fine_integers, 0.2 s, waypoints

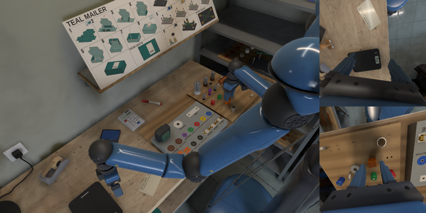R 377 -318 904, 0 0 -100, 17 99 0, 42. L 501 494 1046, 0 0 -100, -86 50 0, 94. Base. Camera 85 670 1880, 44 -52 -73, -80 -59 -7
37699,-31787,90442,-2643,-31290,-44,4156,50103,49433,104621,15645,-27201,-33,9400,0,0,0

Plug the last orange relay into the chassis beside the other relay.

37679,-31858,90246,-2659,-31300,30,4156,50089,49457,104607,15645,-27200,-31,9400,5,1,0
